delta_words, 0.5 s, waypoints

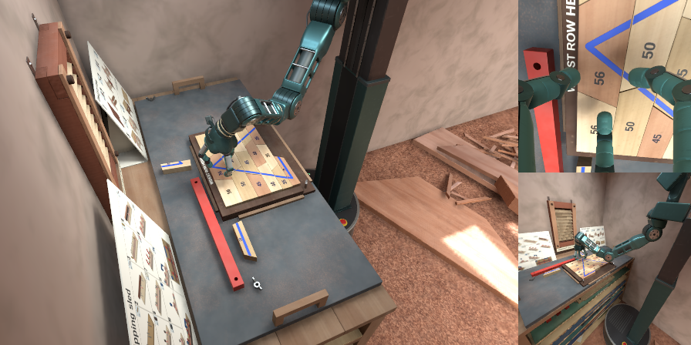R -117 772 778, -6 99 8, 100 6 -2, 56, tips 0 -37 153, 31 18 153, -32 18 153. Base. Camera 872, 0 72 69, 100 -1 0

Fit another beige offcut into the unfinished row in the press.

R left 168 down 13 away 58 tipnear 5 cw 15 tipright 3 open 1t500500500i500500500m500500500 B500500500
